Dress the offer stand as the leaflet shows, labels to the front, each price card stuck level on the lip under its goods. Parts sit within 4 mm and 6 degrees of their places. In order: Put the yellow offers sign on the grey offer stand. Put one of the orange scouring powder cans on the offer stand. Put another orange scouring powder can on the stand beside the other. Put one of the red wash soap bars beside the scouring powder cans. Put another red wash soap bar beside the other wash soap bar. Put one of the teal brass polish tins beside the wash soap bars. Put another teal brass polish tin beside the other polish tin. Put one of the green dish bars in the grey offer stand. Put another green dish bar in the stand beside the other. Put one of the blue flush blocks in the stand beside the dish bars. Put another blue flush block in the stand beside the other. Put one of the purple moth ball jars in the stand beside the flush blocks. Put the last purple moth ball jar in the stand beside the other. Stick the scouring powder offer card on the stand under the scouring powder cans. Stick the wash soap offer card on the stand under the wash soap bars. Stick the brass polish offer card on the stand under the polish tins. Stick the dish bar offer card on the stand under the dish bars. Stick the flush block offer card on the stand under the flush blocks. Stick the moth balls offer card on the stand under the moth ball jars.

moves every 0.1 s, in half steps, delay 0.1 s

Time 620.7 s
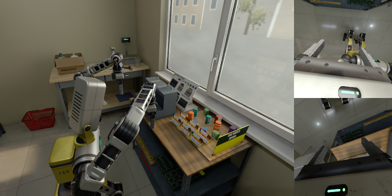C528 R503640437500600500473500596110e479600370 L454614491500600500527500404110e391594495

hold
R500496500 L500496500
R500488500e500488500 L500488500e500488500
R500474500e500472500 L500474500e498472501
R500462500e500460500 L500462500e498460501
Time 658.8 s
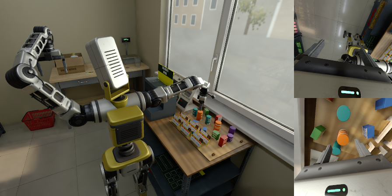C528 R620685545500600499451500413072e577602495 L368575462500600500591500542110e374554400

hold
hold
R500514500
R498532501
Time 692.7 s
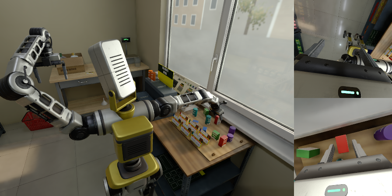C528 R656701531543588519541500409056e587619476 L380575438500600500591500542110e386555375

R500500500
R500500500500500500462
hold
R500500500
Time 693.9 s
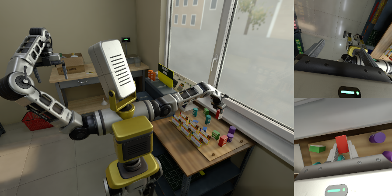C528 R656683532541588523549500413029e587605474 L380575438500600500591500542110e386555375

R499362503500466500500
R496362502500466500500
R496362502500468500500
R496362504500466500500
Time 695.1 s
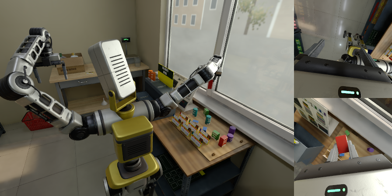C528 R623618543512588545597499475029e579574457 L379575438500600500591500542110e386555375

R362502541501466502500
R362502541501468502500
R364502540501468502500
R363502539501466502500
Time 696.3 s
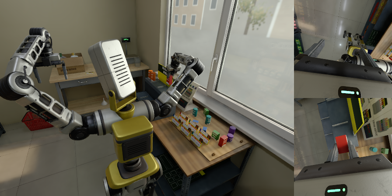C528 R546618564483588543592499538029e568567469 L379575438500600500591500542110e386555375

R500498500
hold
R500500500 B501500500
B508500500
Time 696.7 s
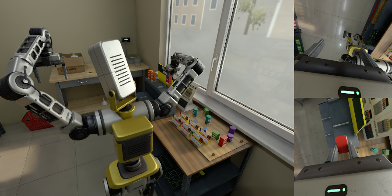C528 R546618565482588544592500539029e568567469 L380575438500600500591500542110e386555375

B520500500
B534500500
B546500500
B555500500
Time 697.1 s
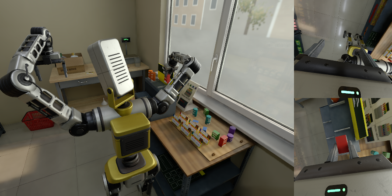C528 R542618574482588544592500539029e565567477 L375575447500600501591500542110e382555382

B559500501
B561500501
B559500500
B553500500
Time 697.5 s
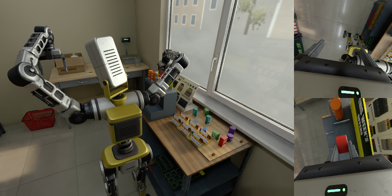C528 R531618598482588543592500539029e555567500 L364575471500600500591500542110e372555405

B544500500
B533500500
B520500500
hold
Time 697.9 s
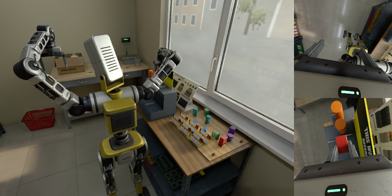C528 R523619614482588543592500539029e546567518 L356575488500600500591500542110e363555423

hold
hold
hold
hold
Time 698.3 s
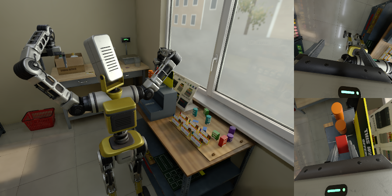C528 R523618614482588544592500539029e545567519 L357575487500600500591500542110e363555425

hold
hold
hold
hold
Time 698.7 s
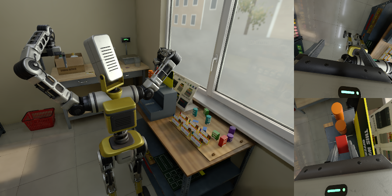C528 R523618614482588544592500539029e545567519 L357575488500600500591500542110e363555425

R500512500
R500524500
R498542501
R498552501
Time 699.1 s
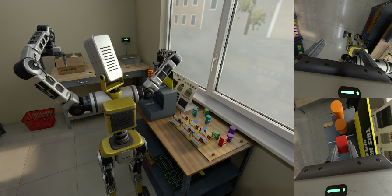C528 R523622615482588544592500539029e546568520 L357575488500600500591500542110e363555425

R497548499
R497532499
R500514500
R500504500
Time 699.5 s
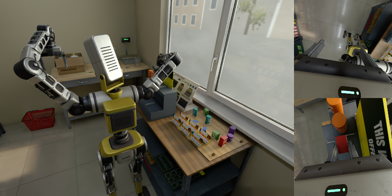C528 R522631615482588543592500539029e547570521 L357575488500600500591500542110e363555425

hold
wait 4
R501496497
hold
hold
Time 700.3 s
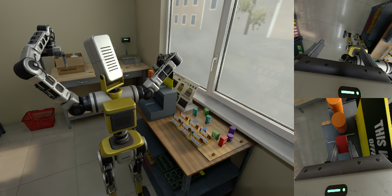C528 R523631614482588543592500539029e547570521 L357575488500600500591500542110e363555425

R500500500
hold
R500506500
R500518500
R500528500
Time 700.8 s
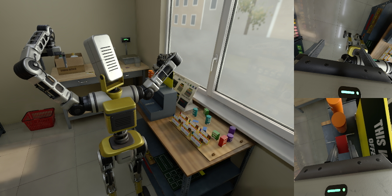C528 R523632614482588544592500539029e547570521 L357575488500600500591500542110e363555425

R500534500
R500530500
R500520500
R500510500
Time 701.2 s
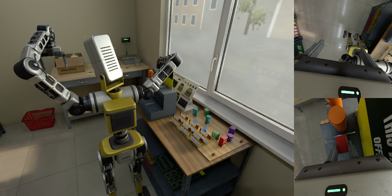C528 R523638614482588543592500539029e548572522 L357575488500600500591500542110e363555425

hold
R500504500497500499500
hold
hold
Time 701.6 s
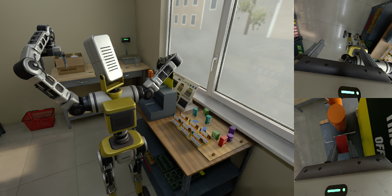C528 R523639615482588543592500539029e548572523 L356575488500600500591500542110e363555425

R499504498500500500515
hold
hold
hold
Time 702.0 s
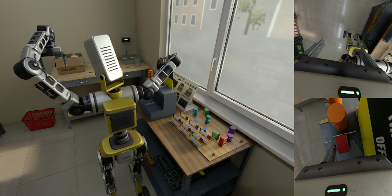C528 R522640614482588543592500539044e548572523 L357575488500600500591500542110e363555425

R501490497
R504474494
R505452488
R505432484
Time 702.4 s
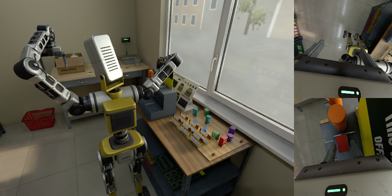C528 R523637614482588543592500539044e548571522 L357575488500600500591500542110e363555425

R506416486
R504408489
R502418495
R499440498
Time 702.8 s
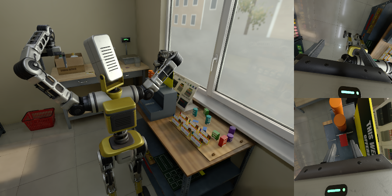C528 R524620611482588543592500539044e547568516 L357575488500600500591500542110e363555425

R500466500
R501486502
hold
hold
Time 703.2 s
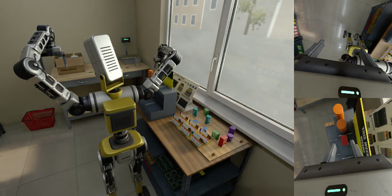C528 R524611611482588543592500539044e546566516 L356575488500600500591500542110e363555425

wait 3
R500502500
hold
R502502499
hold
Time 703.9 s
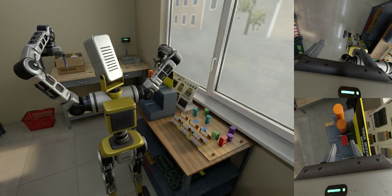C528 R524611611482588543592500539044e546566516 L357575488500600500591500542110e363555425

R500500500
B499500500
B495500500
B488500500
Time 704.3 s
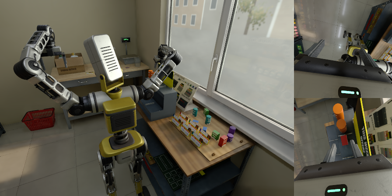C528 R524611611482588543592500539044e546566516 L357575488500600500591500542110e363555425

B479500500
B470500500
B462500500
B455500501
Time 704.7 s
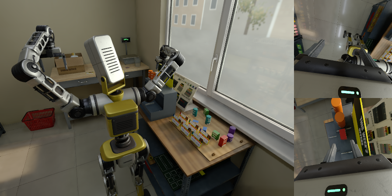C528 R528612601482589543592500539044e549566508 L361575479500600500591500542110e366555417

B449500501
B443500501
B439500500
B435500500
